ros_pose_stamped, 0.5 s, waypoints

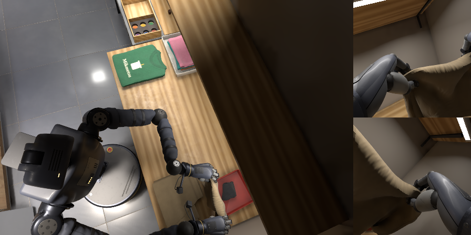R 784 -12 1052, 57 18 -80, 72 37 59, 3, tips 16 41 124, 22 59 127, 4 58 126, -12 51 122, -27 53 110. L 685 142 1074, 67 -10 -74, -71 -37 -59, 2, tips 17 -38 125, 20 -55 126, 4 -54 125, -12 -49 120, -27 -50 110. Base. Camera 447 38 2136, -3 32 -95, 95 30 7
right_pose: {position: {x: 0.7837, y: -0.0118, z: 1.0520}, orientation: {x: 0.506, y: 0.803, z: 0.241, w: 0.202}}
right_gripper: {position: 0.0029}
right_thumb: {thumb_x: 0.0158, thumb_y: 0.0405, thumb_z: 0.1238}
right_index: {index_x: 0.0215, index_y: 0.0588, index_z: 0.1265}
right_middle: {middle_x: 0.0042, middle_y: 0.0579, middle_z: 0.1256}
right_ring: {ring_x: -0.0122, ring_y: 0.0514, ring_z: 0.1217}
right_little: {little_x: -0.0274, little_y: 0.0530, little_z: 0.1095}
left_pose: {position: {x: 0.6854, y: 0.1419, z: 1.0741}, orientation: {x: -0.762, y: 0.537, z: -0.322, w: 0.163}}
left_gripper: {position: 0.0018}
left_thumb: {thumb_x: 0.0167, thumb_y: -0.0378, thumb_z: 0.1248}
left_index: {index_x: 0.0200, index_y: -0.0553, index_z: 0.1258}
left_middle: {middle_x: 0.0039, middle_y: -0.0539, middle_z: 0.1252}
left_ring: {ring_x: -0.0117, ring_y: -0.0495, ring_z: 0.1205}
left_little: {little_x: -0.0273, little_y: -0.0503, little_z: 0.1096}
base: {forward: 0.0000, left: 0.0000, turn_left: 0.000}

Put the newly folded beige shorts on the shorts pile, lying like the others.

right_pose: {position: {x: 0.7848, y: -0.0234, z: 1.0272}, orientation: {x: 0.528, y: 0.784, z: 0.266, w: 0.188}}
right_gripper: {position: 0.0000}
right_thumb: {thumb_x: 0.0169, thumb_y: 0.0587, thumb_z: 0.1163}
right_index: {index_x: 0.0200, index_y: 0.0438, index_z: 0.1208}
right_middle: {middle_x: 0.0046, middle_y: 0.0515, middle_z: 0.1226}
right_ring: {ring_x: -0.0125, ring_y: 0.0514, ring_z: 0.1213}
right_little: {little_x: -0.0275, little_y: 0.0529, little_z: 0.1095}
left_pose: {position: {x: 0.6912, y: 0.1340, z: 1.0661}, orientation: {x: -0.745, y: 0.564, z: -0.304, w: 0.187}}
left_gripper: {position: 0.0000}
left_thumb: {thumb_x: 0.0211, thumb_y: -0.0804, thumb_z: 0.1001}
left_index: {index_x: 0.0192, index_y: -0.0314, index_z: 0.1142}
left_middle: {middle_x: 0.0048, middle_y: -0.0426, middle_z: 0.1194}
left_ring: {ring_x: -0.0114, ring_y: -0.0476, ring_z: 0.1194}
left_little: {little_x: -0.0272, little_y: -0.0503, little_z: 0.1096}
base: {forward: 0.0003, left: 0.0000, turn_left: 0.000}
